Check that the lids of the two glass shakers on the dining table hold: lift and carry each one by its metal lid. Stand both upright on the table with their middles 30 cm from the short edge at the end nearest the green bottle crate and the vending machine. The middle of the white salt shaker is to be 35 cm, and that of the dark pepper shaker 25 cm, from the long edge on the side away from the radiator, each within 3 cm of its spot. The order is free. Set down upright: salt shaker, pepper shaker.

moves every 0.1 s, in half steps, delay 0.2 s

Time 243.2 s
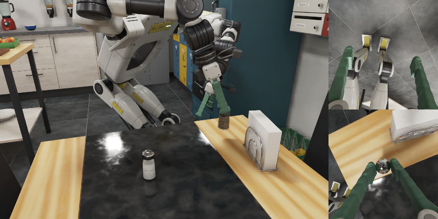C523 R540583444535594501502500400032e444497454 L548633553475596514448499414124e588539607

R398500466501490503500e409532502
R397500463501490503500e418532507
R399500460499490502500e423536510
R400500458500490500500
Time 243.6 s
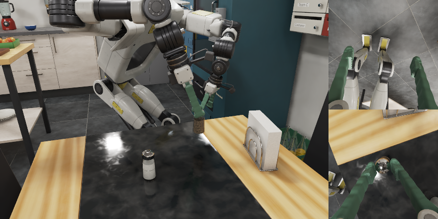C523 R518583437535594504510500400032e423504454 L548632553475596514448499414124e588539607

R400500458500490500500
R402500455499490502500
R407502453499490502500
R434502463501494503500
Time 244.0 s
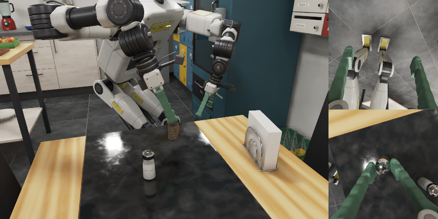C523 R499583428536593506516500401032e408513457 L548633553475596514448499414124e588539607

R460500478501496503500
R476500485
R479500484497498501500
R475500484e491494504 Le500502500
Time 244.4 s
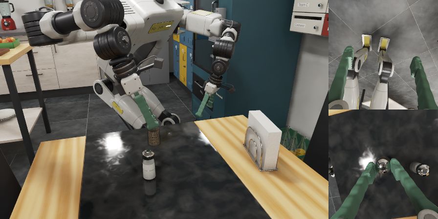C523 R488584423535593508520501402032e404516458 L548633553475596514448499414124e588539607

R475500484500498500500e490490506
R473498483500498500500e492488507
R462500474500496500500e492488507
R448504462499494502500e495484504
